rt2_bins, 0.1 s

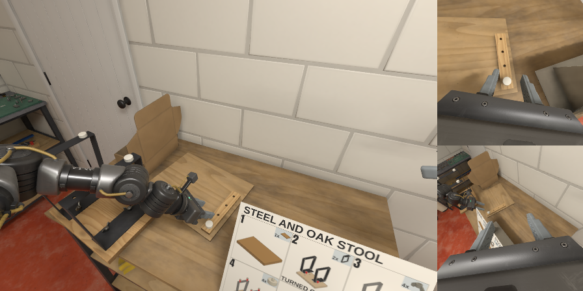R 482 -318 472, 58 58 -57, 71 -70 0, 70. L 560 138 122, 48 -46 -74, -70 -72 0, 46. Base. Camera 136 15 723, 78 14 -60, 18 -98 0

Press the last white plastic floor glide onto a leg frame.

0 128 128 128 128 128 128 93 129 127 120 128 128 128 148 128 128 128
